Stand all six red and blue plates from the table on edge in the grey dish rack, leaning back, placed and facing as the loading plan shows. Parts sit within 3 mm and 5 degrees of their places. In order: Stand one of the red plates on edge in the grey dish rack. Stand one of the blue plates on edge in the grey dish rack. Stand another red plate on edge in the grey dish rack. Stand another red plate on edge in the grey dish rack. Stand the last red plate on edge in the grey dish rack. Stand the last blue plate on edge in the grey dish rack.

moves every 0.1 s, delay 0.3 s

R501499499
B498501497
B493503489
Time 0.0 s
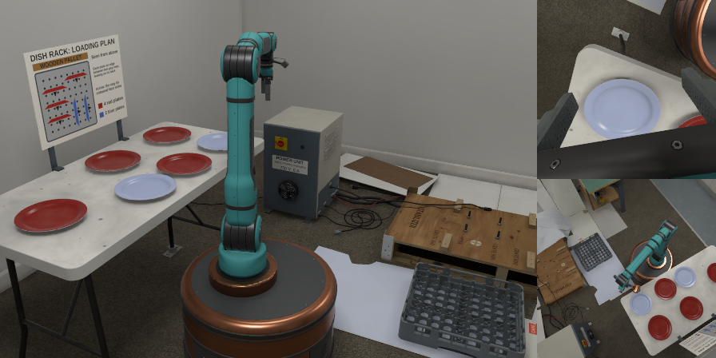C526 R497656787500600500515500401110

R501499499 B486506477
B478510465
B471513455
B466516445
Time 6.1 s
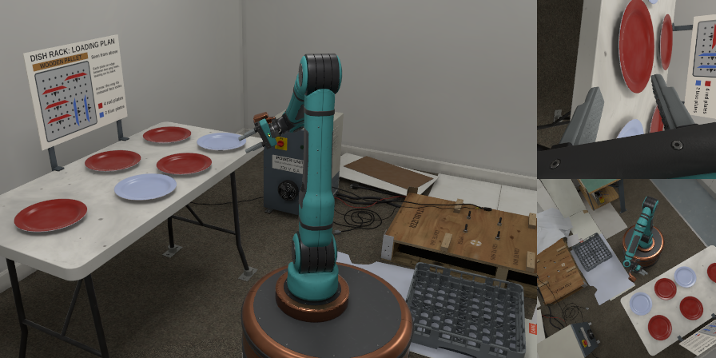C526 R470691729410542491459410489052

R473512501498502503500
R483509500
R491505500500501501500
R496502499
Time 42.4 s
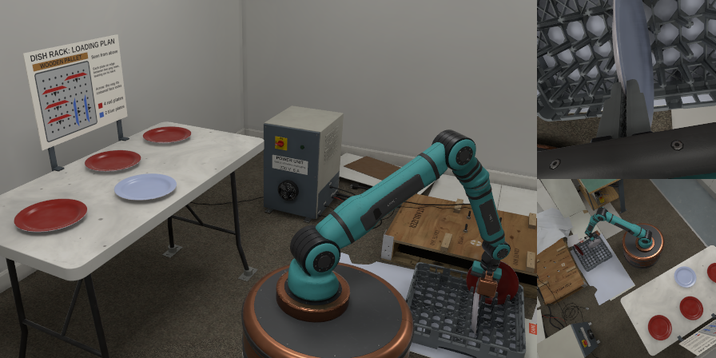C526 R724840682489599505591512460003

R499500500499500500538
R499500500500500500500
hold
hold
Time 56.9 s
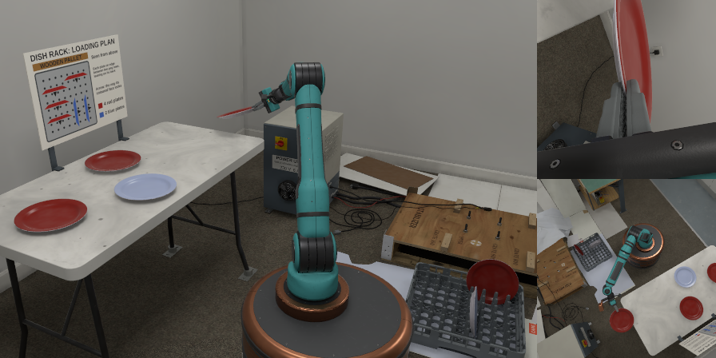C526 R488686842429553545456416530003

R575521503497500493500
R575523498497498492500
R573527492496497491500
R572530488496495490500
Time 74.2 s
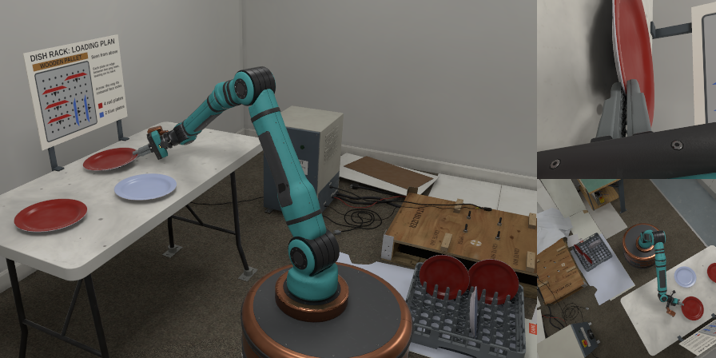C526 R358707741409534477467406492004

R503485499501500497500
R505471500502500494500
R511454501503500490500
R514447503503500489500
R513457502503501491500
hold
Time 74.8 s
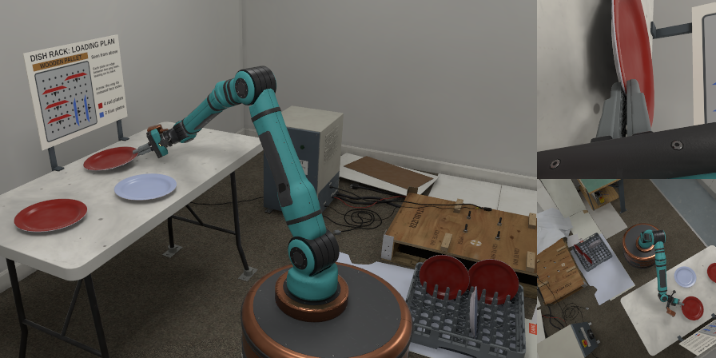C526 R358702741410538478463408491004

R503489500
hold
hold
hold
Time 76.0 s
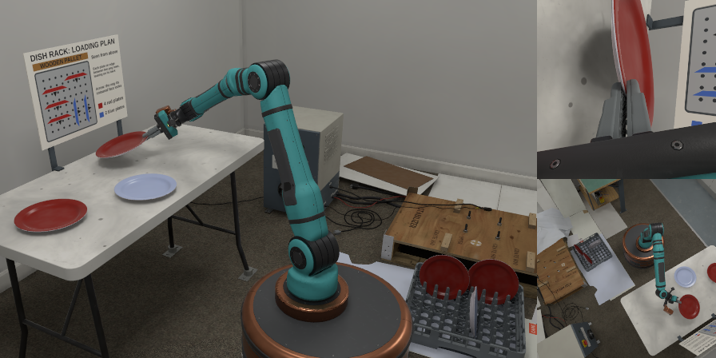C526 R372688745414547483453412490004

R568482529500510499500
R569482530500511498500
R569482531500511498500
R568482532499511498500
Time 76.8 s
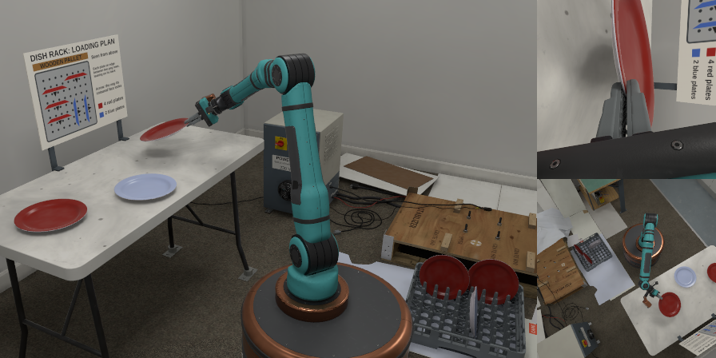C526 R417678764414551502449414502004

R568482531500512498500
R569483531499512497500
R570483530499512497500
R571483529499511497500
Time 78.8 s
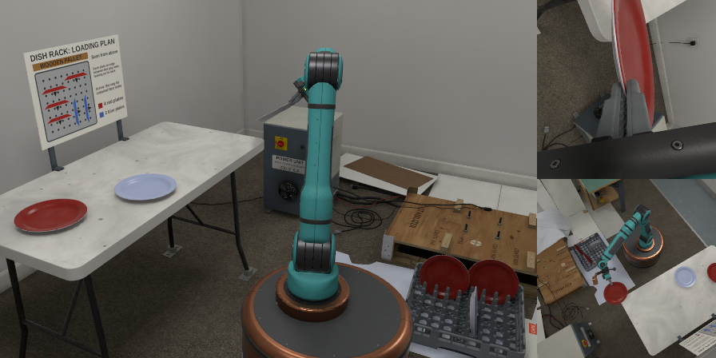C526 R532668798442572538439431539004

R569533484495498490500
R568536482495496490500
R566538479495495490500
R564539477494494490500
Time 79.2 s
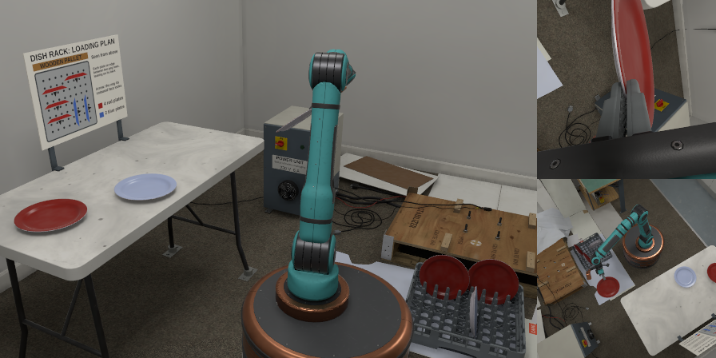C526 R552675796450579535433439542004

R562542476494492490500
R561544475494491490500
R559546474495489489500
R557547472495488489500
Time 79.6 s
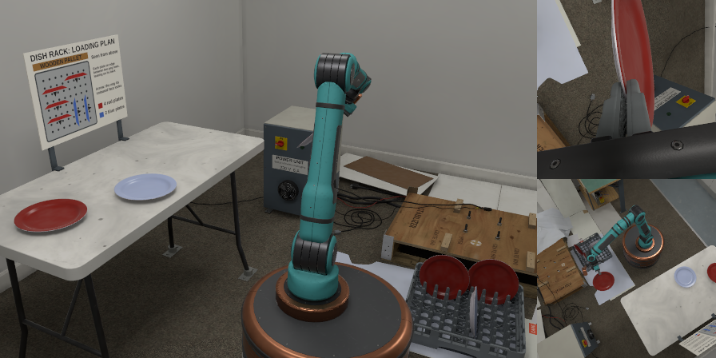C526 R573687790457586528425449542004

R556548472495487489500
R556548472495486490500
R555549472496485490500
R554550471496483490500
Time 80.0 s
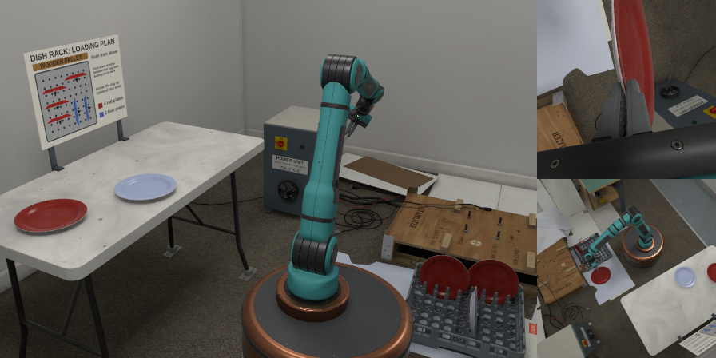C526 R591701782465592518416461537004

R553550471497482490500
R553551471497480490500
R553551472498479491500
R552551472498478491500
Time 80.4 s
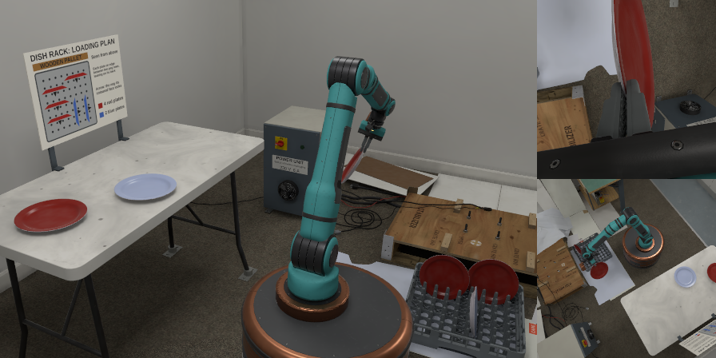C526 R611719772475596508406474522003

R552551473499476492500
R552551473500475493500
R551551474500475494500
R551550474501475494500
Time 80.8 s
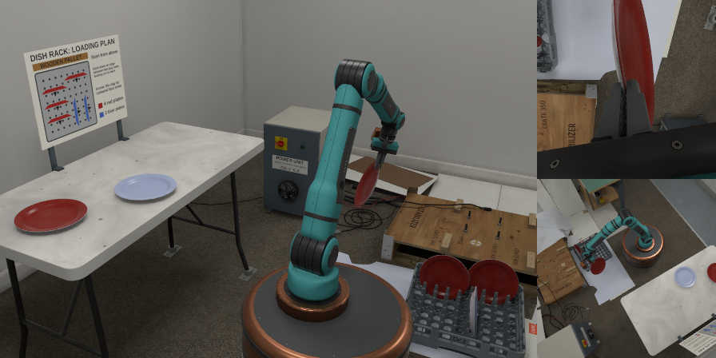C526 R625733765482598501402482504003

R551549476501474495500
R552549476502474495500
R553548476503474496500
R553548475503474497500
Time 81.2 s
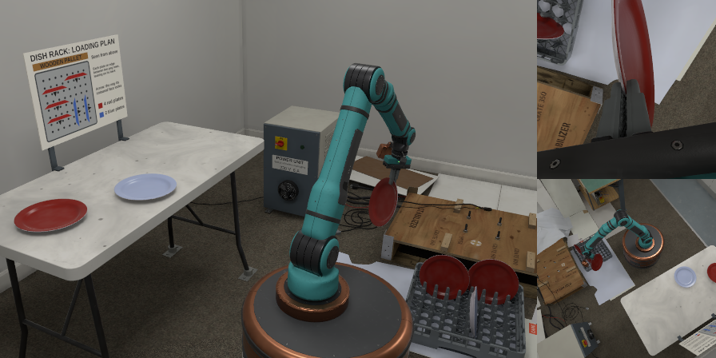C526 R643752756491600498404490474003

R554547474504475497500
R554547474504476497500
R553546474505477497500
R553546474505477496500
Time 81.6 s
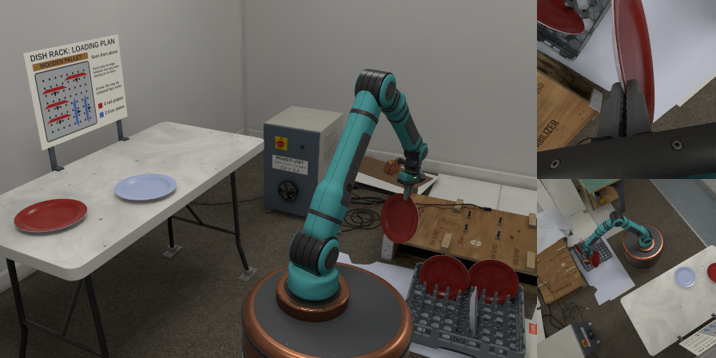C526 R660767748495600499415495447003

R553546473505478496500
R552546472505479495500
R551547471505481495500
R549547471505482495500
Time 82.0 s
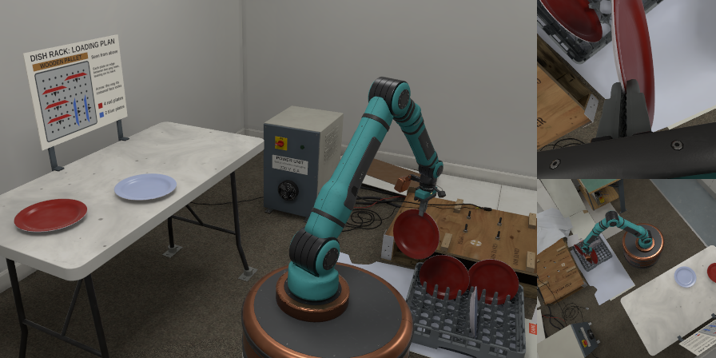C526 R675780741498600503429500429003

R544547472504484495500
R538545475503487496500
R528540480502490496500
R519535486502494497500
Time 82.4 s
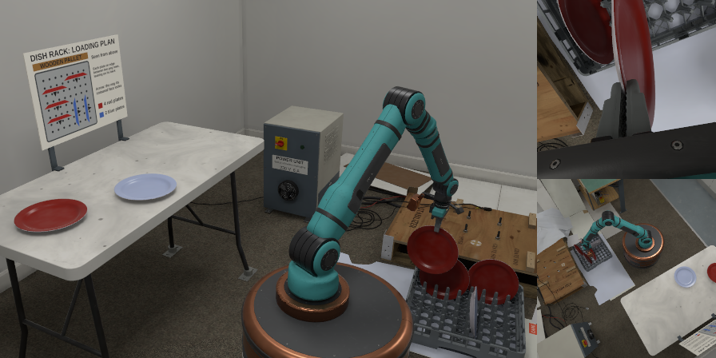C526 R691796732501600508447507416003

R511526491501496498500
R506517495
R502509498
hold
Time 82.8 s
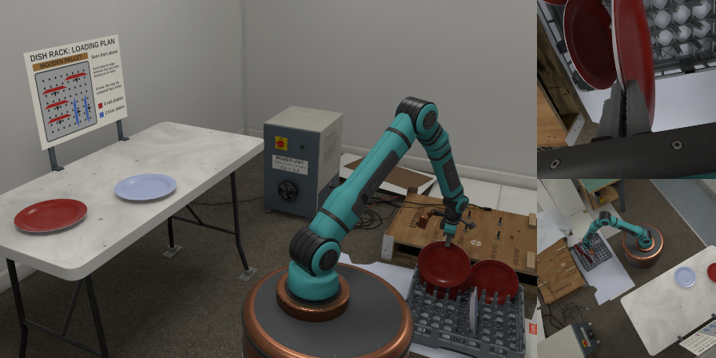C526 R702811725505599512459512410003

hold
hold
hold
hold
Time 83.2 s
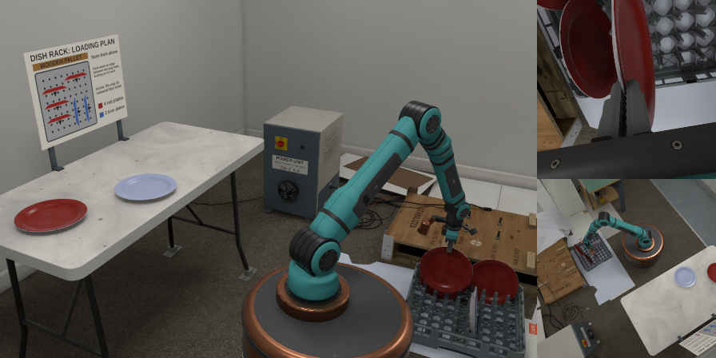C526 R703815724505599512460513409003

R499498500
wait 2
R498515499501501499500
R497534499502501498500
R497552498
R498560498
R499556500498500501500
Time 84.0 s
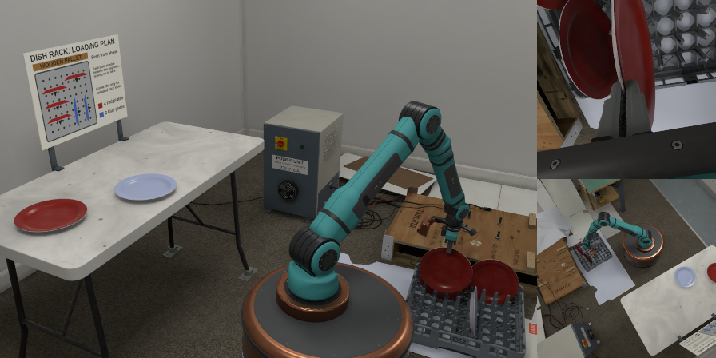C526 R703819724506599512459514410003

R500547502497500502500
R501533504496500502500
R501521504496500501500
R501511504497500501500
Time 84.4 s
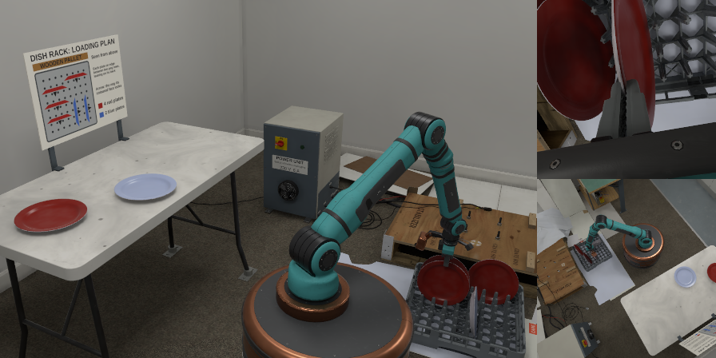C526 R702835724506599512459514410003

R501506502498500501540
R501502501499500500540
R500501500500500500538
hold
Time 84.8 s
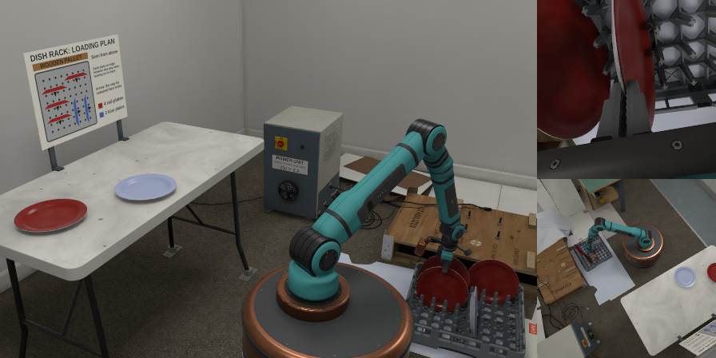C526 R703843725504600508459509409014

R500499500
hold
hold
hold
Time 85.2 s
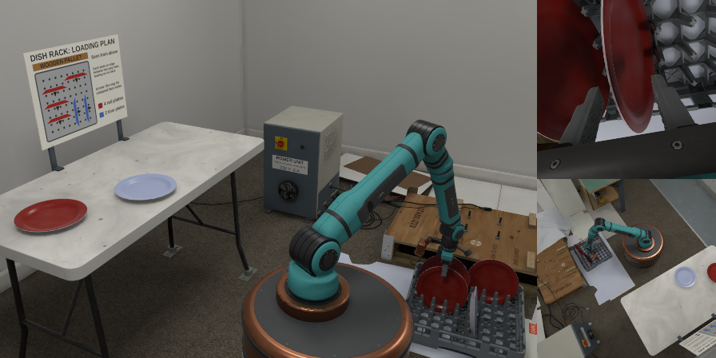C526 R703843725504600508459509409052

R499485499
R497471498
R488455497499500501500
R477448496498500502500
R462447496496500503500
R451448496495500504500
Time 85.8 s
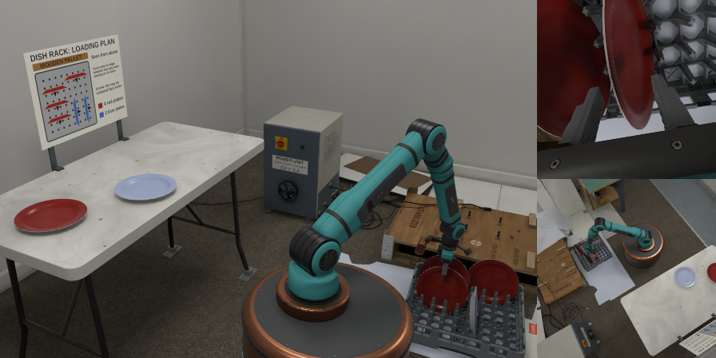C526 R703840725504600508459509409052

R442452495493500505500
R437455494493500505500
R434458493492500505500
R432460493492499505500
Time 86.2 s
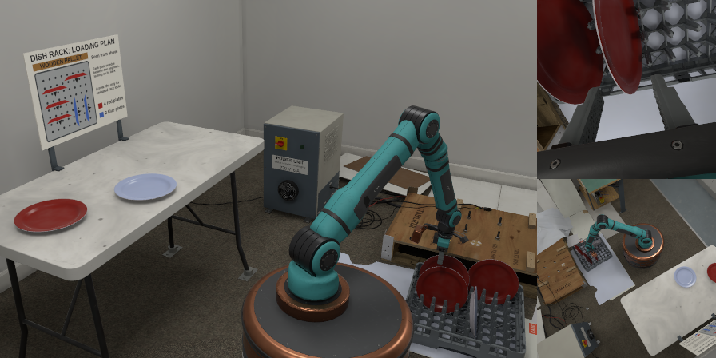C526 R693824724501600505459505409052

R432461492492499505500
R432462491492499505500
R432462490491500505500
R431463489491500505500
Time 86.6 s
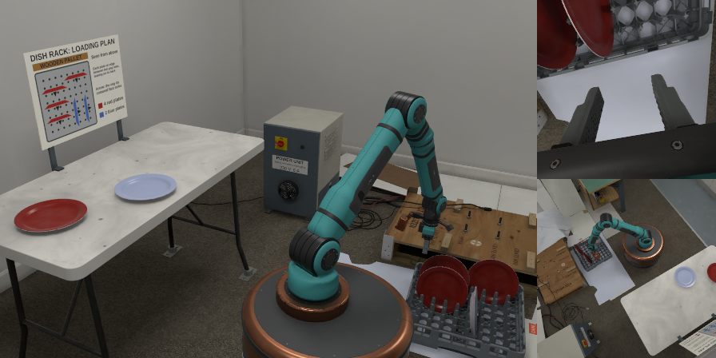C526 R673811722497600497459496409052

R431463489491499505500
R431463489491499504500
R432462489491499504500
R432462489491499504500
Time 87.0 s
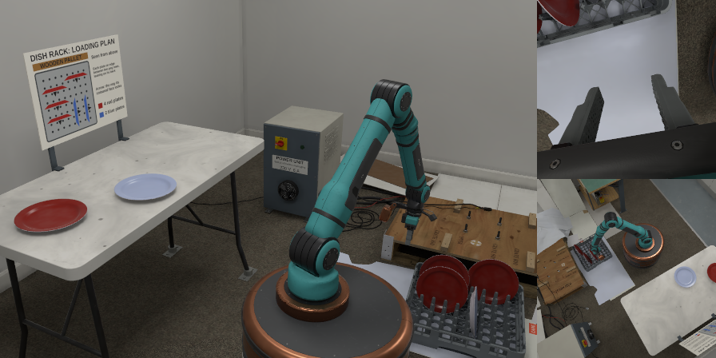C526 R649798719491599487460485410052

R432461489491499504500
R432461490491499504500
R432461490492500504500
R433461491492500504500
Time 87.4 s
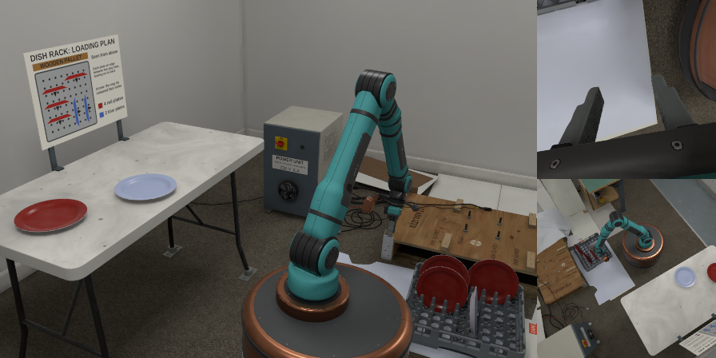C526 R631788716489597479462476411052

R433461491492500504500
R433461491492499504500
R433461491492499504500
R433460492493500504500
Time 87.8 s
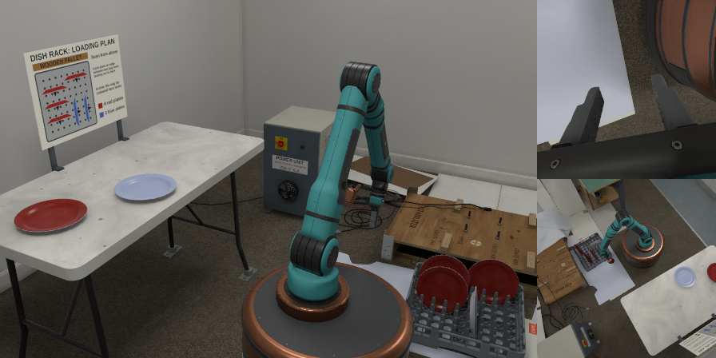C526 R607774713485594469463466413052

R432460492493500504500
R432460492493500504500
R432460492493500504500
R433460492493501504500
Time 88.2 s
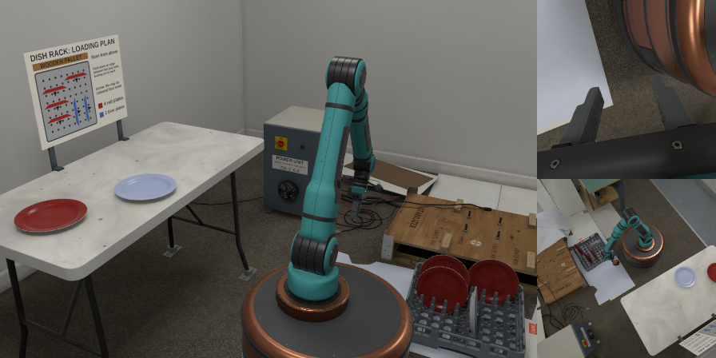C526 R588764711483591462465459416052

R433461491493501504500
R433461491494501504500
R432461490494501504500
R432460490494501504500
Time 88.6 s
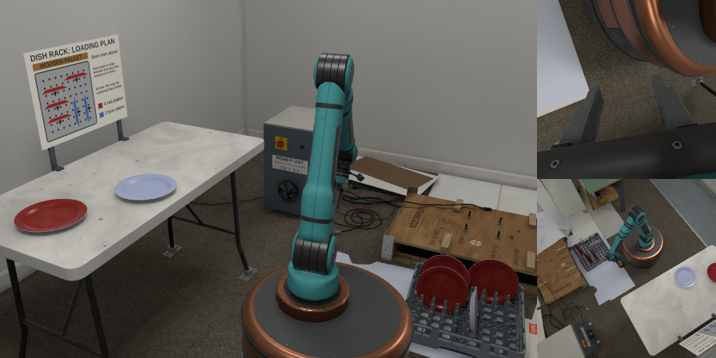C526 R565750709480587455467451419052

R432461489494501504500
R433461489494501504500
R433461487494501504500
R433461486494501504500
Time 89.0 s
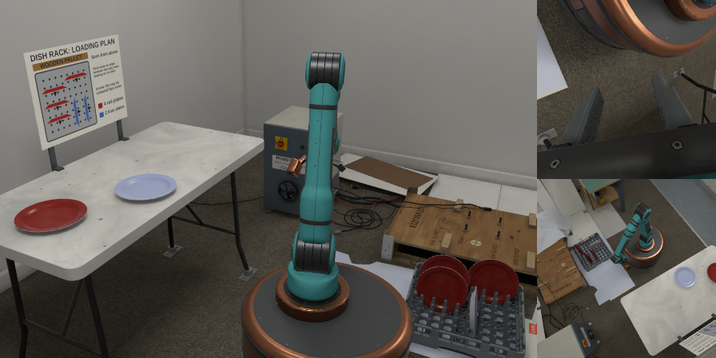C526 R543738706477583450468445423052

R432462485494501504500
R432462484494500504500
R432463484494500504500
R432463483494500504500
